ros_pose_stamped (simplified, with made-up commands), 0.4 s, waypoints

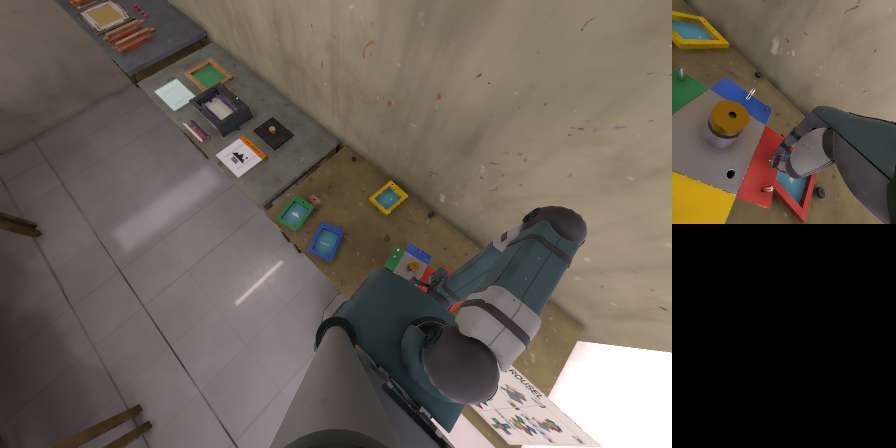R 341 -3 933, 0 0 -100, 100 -7 0, 0, tips 15 38 124, 17 53 125, 6 44 65. Base. Camera -18 210 1892, 27 24 -93, 66 -75 0
pose: {position: {x: 0.3414, y: -0.0032, z: 0.9335}, orientation: {x: 0.731, y: 0.682, z: 0.001, w: 0.000}}
gripper: {position: 0.0000}
thumb: {thumb_x: 0.0154, thumb_y: 0.0379, thumb_z: 0.1239}
index: {index_x: 0.0168, index_y: 0.0533, index_z: 0.1249}
middle: {middle_x: 0.0065, middle_y: 0.0440, middle_z: 0.0646}
base: {forward: 0.0000, left: 0.0000, turn_left: 0.000}

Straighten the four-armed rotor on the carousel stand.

pose: {position: {x: 0.3319, y: -0.0044, z: 0.9337}, orientation: {x: 0.729, y: 0.685, z: 0.001, w: 0.000}}
thumb: {thumb_x: 0.0158, thumb_y: 0.0449, thumb_z: 0.1219}
index: {index_x: 0.0178, index_y: 0.0454, index_z: 0.1219}
middle: {middle_x: 0.0065, middle_y: 0.0450, middle_z: 0.0628}
